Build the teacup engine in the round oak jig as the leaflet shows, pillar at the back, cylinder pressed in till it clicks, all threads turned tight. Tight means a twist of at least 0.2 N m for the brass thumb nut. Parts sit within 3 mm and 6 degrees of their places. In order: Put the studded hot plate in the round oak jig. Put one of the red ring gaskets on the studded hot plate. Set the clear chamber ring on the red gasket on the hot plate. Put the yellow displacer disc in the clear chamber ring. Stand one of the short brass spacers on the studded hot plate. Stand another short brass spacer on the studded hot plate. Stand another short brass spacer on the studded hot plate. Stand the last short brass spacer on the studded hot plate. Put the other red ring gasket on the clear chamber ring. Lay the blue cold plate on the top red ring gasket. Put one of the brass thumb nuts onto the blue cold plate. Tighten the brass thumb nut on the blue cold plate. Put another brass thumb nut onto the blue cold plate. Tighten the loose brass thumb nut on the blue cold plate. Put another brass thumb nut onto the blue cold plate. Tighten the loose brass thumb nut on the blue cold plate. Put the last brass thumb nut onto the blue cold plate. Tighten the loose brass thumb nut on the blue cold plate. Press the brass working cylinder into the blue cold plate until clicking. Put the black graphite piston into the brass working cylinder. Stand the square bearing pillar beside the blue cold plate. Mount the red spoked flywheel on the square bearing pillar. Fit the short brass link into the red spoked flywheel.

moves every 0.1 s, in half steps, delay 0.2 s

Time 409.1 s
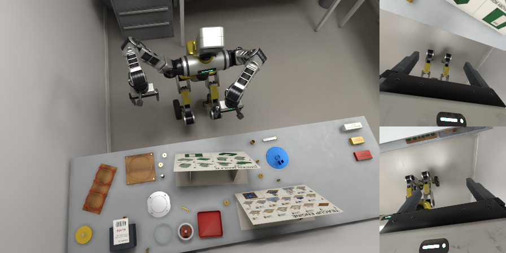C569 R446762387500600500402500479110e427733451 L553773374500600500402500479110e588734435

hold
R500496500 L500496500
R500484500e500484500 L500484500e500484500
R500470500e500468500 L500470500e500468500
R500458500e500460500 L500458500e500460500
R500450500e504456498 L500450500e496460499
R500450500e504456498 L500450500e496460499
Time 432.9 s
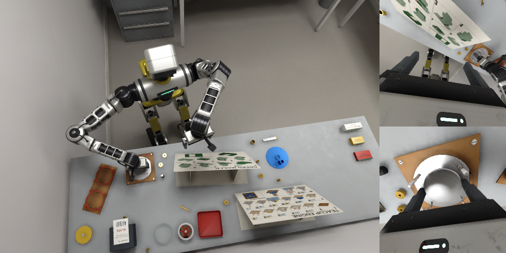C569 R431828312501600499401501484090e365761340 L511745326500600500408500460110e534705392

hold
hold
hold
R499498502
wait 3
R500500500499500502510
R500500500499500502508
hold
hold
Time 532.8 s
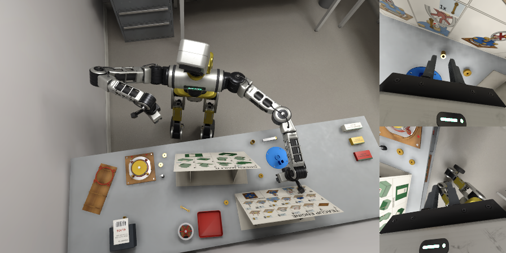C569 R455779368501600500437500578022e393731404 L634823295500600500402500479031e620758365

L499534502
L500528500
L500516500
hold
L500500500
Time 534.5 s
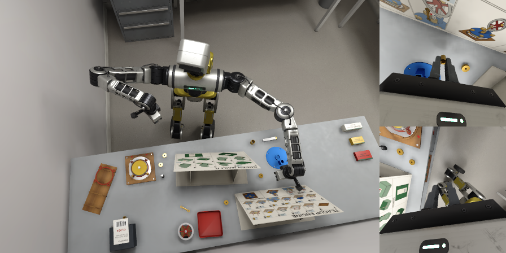C569 R455779368501600500437500578022e393730404 L626816303501600499402500479012e626755373

L418468586502502501500
L417468588
L414472586
L411474583502502501500
L404480576
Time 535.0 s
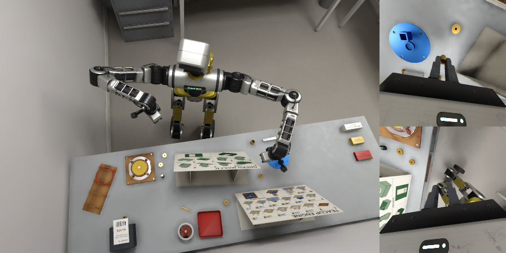C569 R455779368501600501437500578022e393730404 L604808326501600499402500481012e636755390

L399484569
L392492562502502501500e488482476
L388496554e480470460
L384500549e470468443
L382502545502502501500e455462429
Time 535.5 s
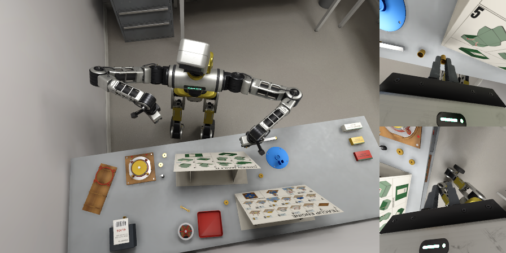C569 R455779368501600500437500578022e393730404 L575804343501600499402501482012e634752387

L379506532
R500500500 L378508517
L378514499502502504500
L382518482
L395518474e402486430
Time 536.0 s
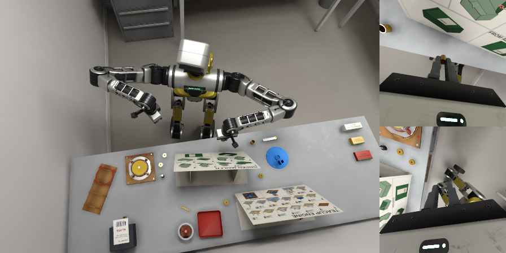C569 R455779368500600500437500578022e393731404 L543807348501600500401501484012e616743364

L413518473
L435514477499502502500
L453510483
L473506490
hold
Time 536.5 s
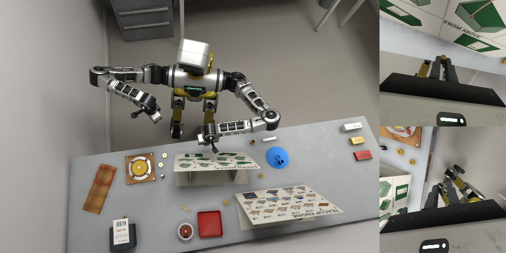C569 R455779368500600500437500578022e393730404 L526810342500600500401500485012e596741351

hold
hold
B500500497
B500500488
B500500474
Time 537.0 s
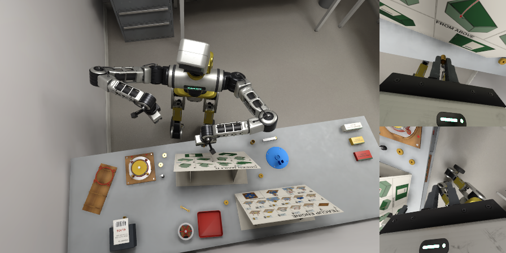C569 R455779368501600500438500578022e393730404 L524810342500600500401500485012e594742351

R499500502 L499500502 B500500460
L497500500 B500500448
R499500502 B500500438
B500500432
B500500429
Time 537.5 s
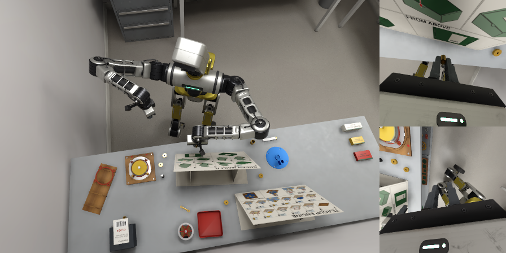C569 R445779379501600500451500587022e389730424 L508810341500600500400500501012e579742338

B500500428
B500500431
B500500437
B500500447
B500500458
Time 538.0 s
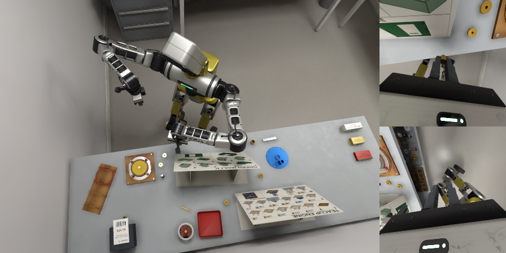C569 R432779398501600500476500597022e391730457 L484810346500600500404500528012e551742324

B500500471
B500500485
R501500498 L503500500
hold
hold
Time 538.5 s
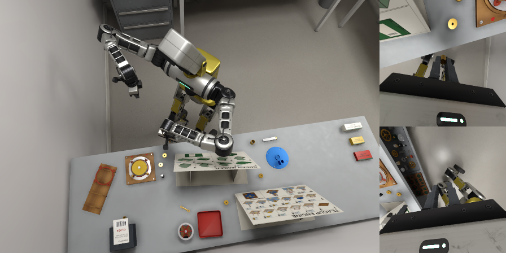C569 R429779406501600500485500599022e394730469 L476810349500600500407500537012e541742321

hold
L497500498
L481496489
L462492477
L443488463
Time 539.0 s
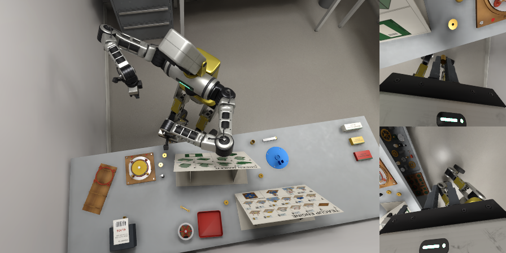C569 R429779406501600500485500599022e394730468 L473810347500600500407500536012e540742321

L430486453
L418484446
L413482443e430502520
L414482444e428500526
L421486446
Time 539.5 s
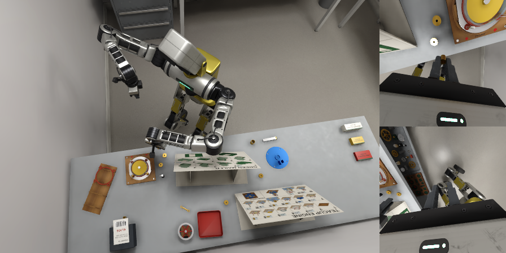C569 R429779406501600500485500599022e394730468 L454806335500600501407500536012e525743324

L437506458
L454526471500498500500
L475534484
L490532493
L498518499
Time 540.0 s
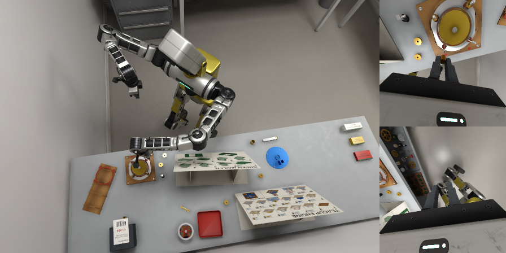C569 R429779406501600500485500599022e394730468 L439809325501600501407500536012e511748330

hold
L500500500
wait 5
L500502500
L500504500
L501506498
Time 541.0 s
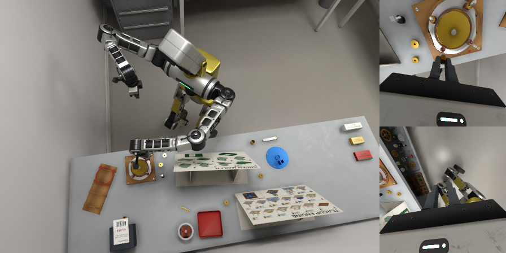C569 R429779406501600500485500599022e394730468 L439811325500600500407500536012e511750330

L503506500501502498500
L502508501
L499510502500500500500
L500512500
L500512500
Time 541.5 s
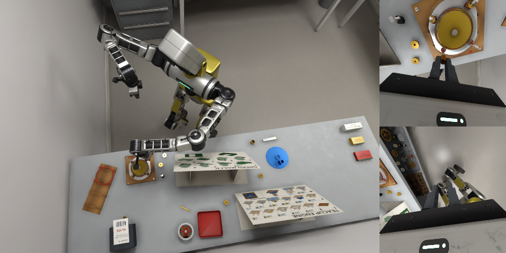C569 R429779406501600500485500599022e394730468 L439814325501600501407500536012e510751330

L500510500
L500510500
L500510500
L500510500
L500512500
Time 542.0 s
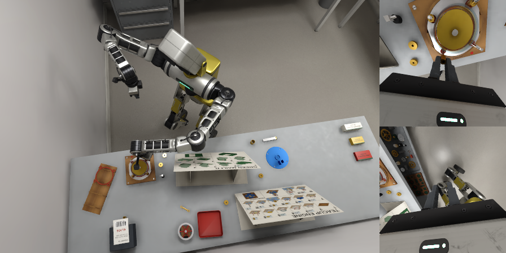C569 R429779406501600500485500599022e394730468 L439817325501600501407500536012e510753330

L500512500
L500510500
L500510500
L500510500
L500510500
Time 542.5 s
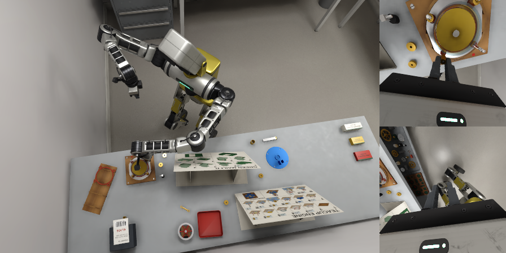C569 R429779406501600500485500599022e394730468 L439820325501600501407500536012e510754330

L500510500
L500512500
L500512500
L500510500
L500510500
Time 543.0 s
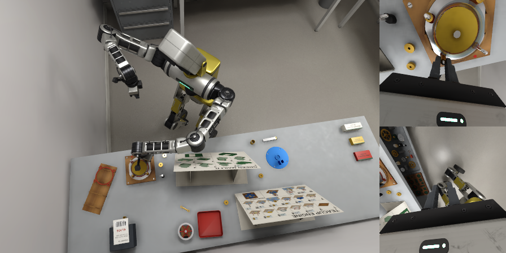C569 R429779406501600500485500599022e394730468 L439823325501600501407500536012e510756330

L500510500e499498502
L500510500
L500508500
hold
hold
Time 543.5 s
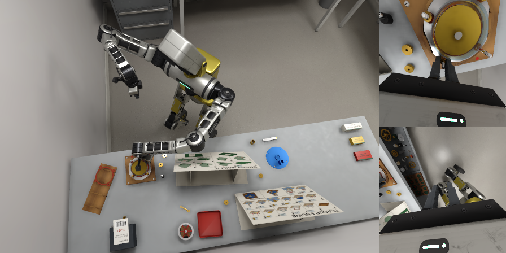C569 R429779406501600500485500599022e394730468 L439825325501600501407500536012e510757330

L500502500500500500510
hold
L500496500
L500474500
L503448500
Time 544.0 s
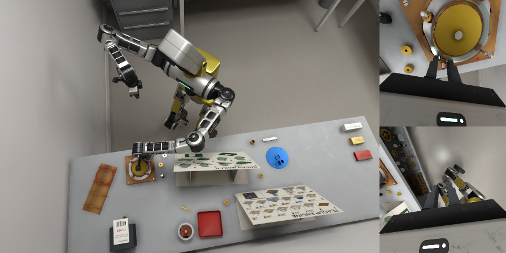C569 R429779406501600500485500599022e394730468 L439825325501600501407500536022e510757330

L509422502
L521408505
L554420518e557446480
L586440529e586448472
L603452532e600456472
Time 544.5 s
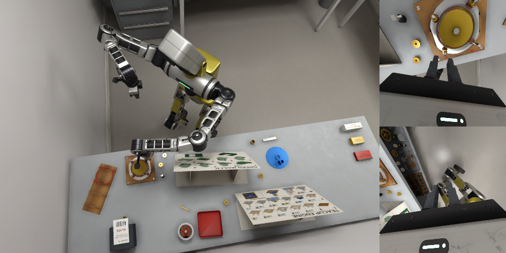C569 R429779406501600500485500599022e394730468 L443807326500600500407500536022e517746327

L607458534
L607460534
L608460533
L607458534
L607458534e598484508
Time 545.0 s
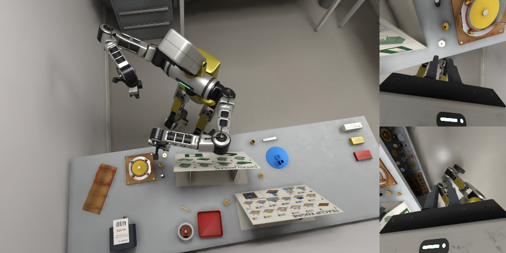C569 R429779406501600500485500599022e394730468 L471795335500600500407500536022e545737322

L605460533e599488514
L602462533
L589466528
L572472524501500498500
L554480518
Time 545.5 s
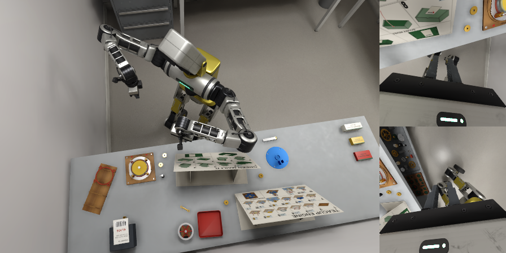C569 R429779406501600500485500599022e394730468 L502783344500600500407500536022e571735326

L538486513
L521494505
L506498502
hold
hold
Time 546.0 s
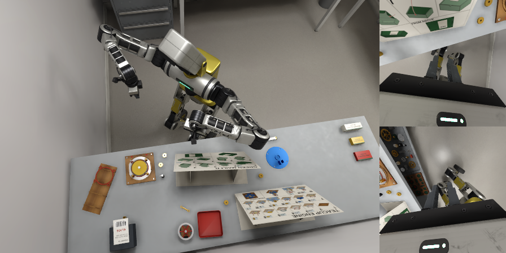C569 R429779406501600500485500599022e394730468 L510779347500600500407500536022e579737328

B500500501
B500500506
B500500516
B500500527
R501500498 B500500538
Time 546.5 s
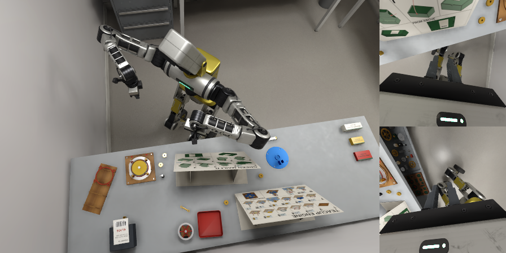C569 R430779404501600500483500599022e393730466 L512779347500600500406500534022e581737330

L503500500 B500500548
B500500557
B500500564
B500500570
B500500574
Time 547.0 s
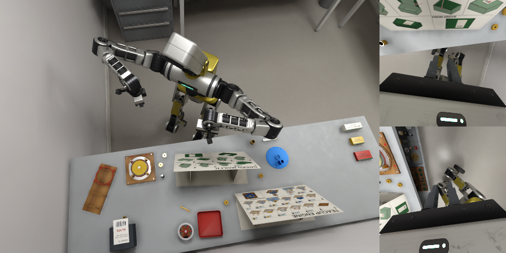C569 R438779389501600500464500593022e389730442 L530779349500600501401500515022e600737345

R501500498 B500500576
B500500577
B500500576
B500500573
B500500568
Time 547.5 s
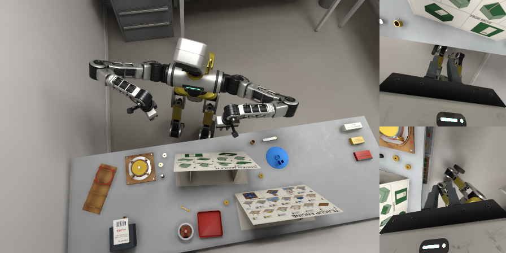C569 R456779367500600501437500577022e393730406 L556779358500600500401500484022e623737374

B500500562
B500500555
R499500502 B500500546
B500500536
B500500525
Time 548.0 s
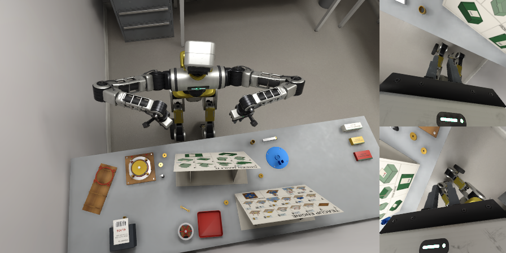C569 R472779357500600501422500562022e402730380 L571779369500600500407500463022e634737400

L498500499 B500500514
R497500500
L498500499
hold
hold
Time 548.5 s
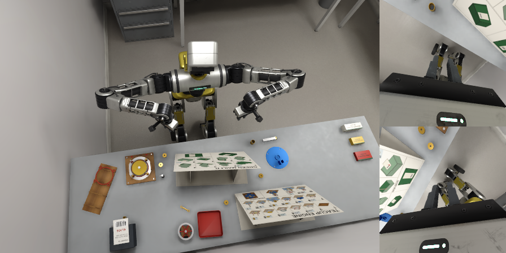C569 R474779356500600501420500559022e405730375 L573779371500600500408500460022e635737406

hold
R487508478496498502508
R473518453491496506500
R460528430487494508500
R452532414484492508500
R445536402481492509500
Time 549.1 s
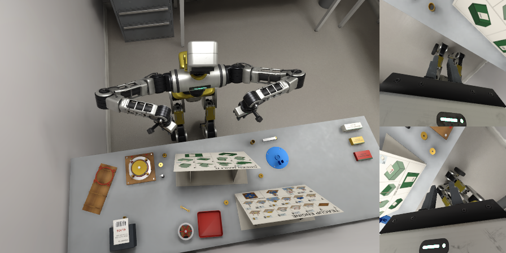C569 R469783346497600495418501557030e403734374 L573779371500600501408500460022e635737406

R442538397477492511500e489524502
R440538396477492511500e492520501
R442538397477490511500e494520498
R440538396479490512500e498520493
R441538394479492512500e500518490
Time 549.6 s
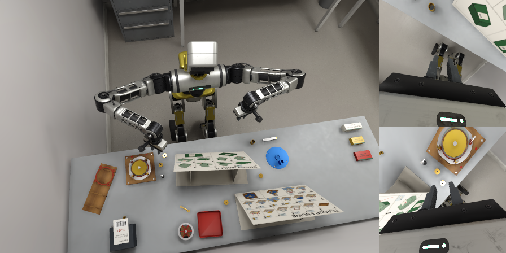C569 R455792322490597478414503551030e400741374 L573779371500600500408500460022e635737406

R441538394477492511500e505516486
R443536396477490511500
R443534396477490511500
R443536396477490511500
R443536396477490511500
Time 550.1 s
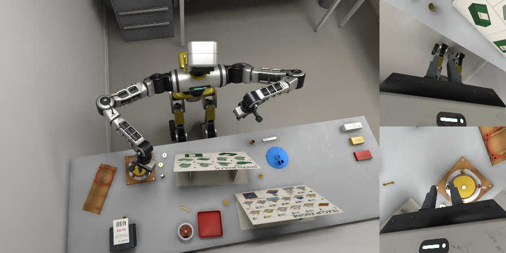C569 R437803291483589457409503542030e402746370 L573779371500600500408500460022e635737406

R443534396477490511500e524514468
R446534395478492509500
R449534400478492509500
R460538416481492509500
R473538433482492507500
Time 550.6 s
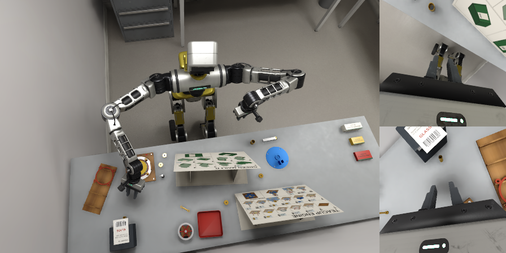C569 R423813265479578442406501535030e409751361 L573779371500600500408500460022e635737406

R484532451
R491526468493498502500
R498514483
hold
hold
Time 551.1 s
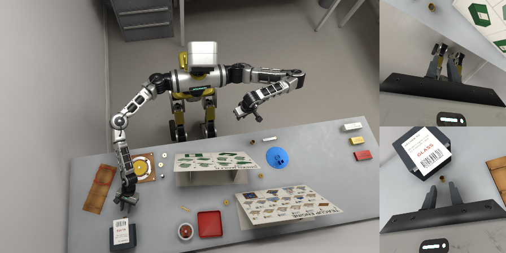C569 R417822251478571433405500531030e415758355 L573779371500600500408500460022e635737406

hold
hold
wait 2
R497508490
R493518482
R494526478501500498500
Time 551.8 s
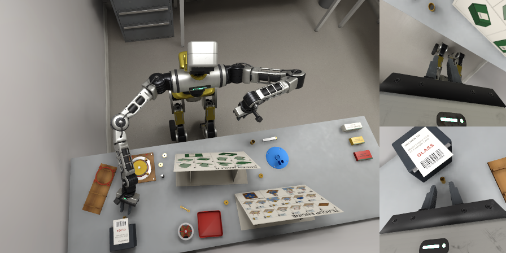C569 R417823250478571433405500531030e416759354 L573779371500600500408500460022e635737406

R492528477
R493524480
R495516484
R497508490
hold
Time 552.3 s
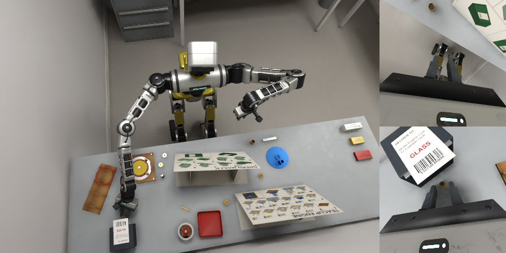C569 R415829244479571433405501531030e423766350 L573779371500600501408500460022e635737406

hold
R500500500500500500470
hold
hold
hold
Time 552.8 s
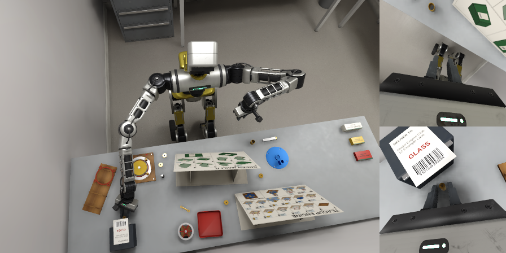C569 R415829244479571433405500531013e424766349 L573779371500600501408500460022e635737406

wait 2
R505484514500498500500
R511468528500494500500e458458523
R512464534500482500500e453458530
R513470530500470500500
R516474529500466500500
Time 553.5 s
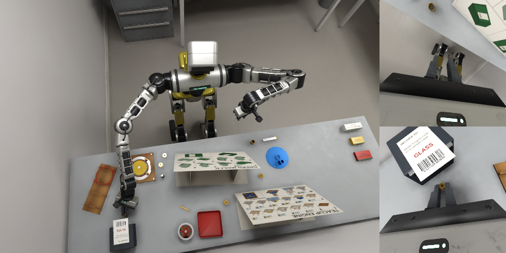C569 R417823249483571431403500524013e416760354 L573779371500600500408500460022e635736406

R519470529500464500500
R520470530500462500500
R520470530501462498500
R521472533501464498500
R522476534500464500500
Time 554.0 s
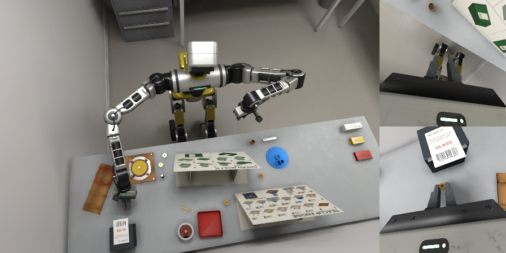C569 R422815257507571430400500490013e405757364 L573779371500600501408500460022e635737406

R527482535500462500500
R530486537500462500500
R529488539500462500500
R529490539500462500500
R530490540500462500500
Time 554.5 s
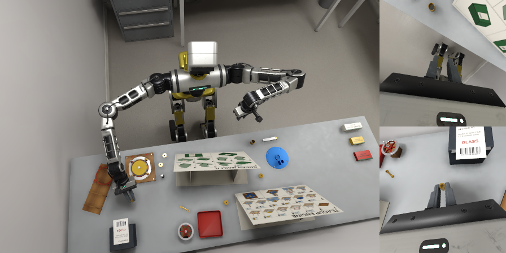C569 R430810268533571438411500454013e398759372 L573779371500600501408500460022e635737406

R530490540500464500500
R529490541500464500500
R530490540500462500500
R527490540500462500500e499496504
R527490540500464500500
